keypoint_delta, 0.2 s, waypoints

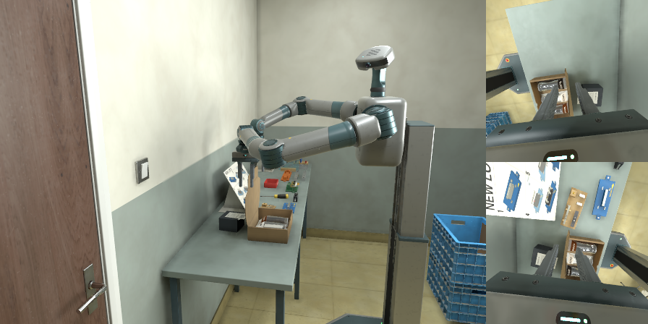R 83 468 1955, 0 100 0, 97 0 -22, 44. L 10 467 1632, 0 100 0, -97 0 22, 44. Base. Camera 775, 0 21 98, 100 1 0

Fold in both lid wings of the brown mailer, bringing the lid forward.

R501517500 L502517499 B500500500
